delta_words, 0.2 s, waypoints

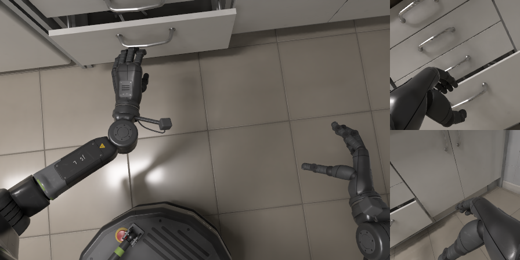R 281 715 44, -61 63 48, 63 2 78, 96, tips 15 -12 123, 21 106 124, 4 106 125, -13 107 122, -28 104 102. L -150 820 272, 12 77 63, 9 62 -78, 50, tips 15 -14 124, 21 -79 125, 4 -79 126, -12 -80 122, -27 -82 109. Camera 1256, -1 99 12, 100 1 0

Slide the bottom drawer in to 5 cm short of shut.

done
